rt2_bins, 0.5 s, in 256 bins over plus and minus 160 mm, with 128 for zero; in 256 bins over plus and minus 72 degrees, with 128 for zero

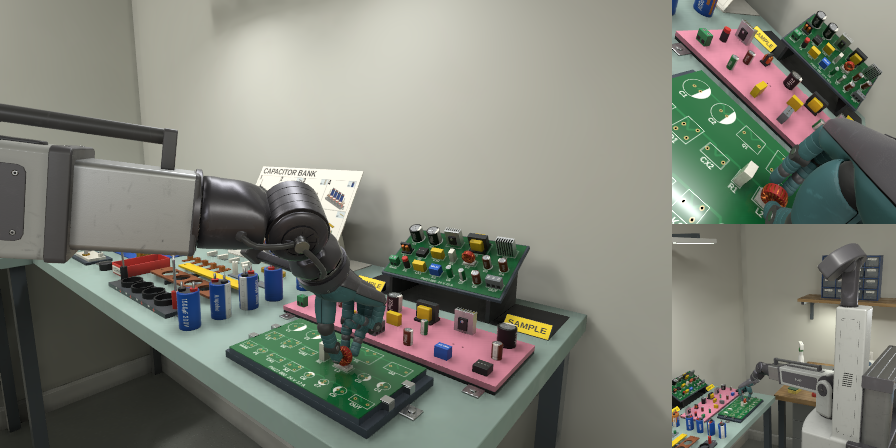R 673 -160 35, 1 0 -100, 98 22 1, 14, tips 15 33 121, 24 63 123, 6 62 123, -8 29 65, -17 31 57. Base. Camera 309 -566 312, 64 75 -18, 76 -65 0

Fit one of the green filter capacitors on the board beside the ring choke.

0 137 128 150 128 128 132 199 128 127 128 128 129 128 128 130 128 127 130 136 127 128 134 128 128 128
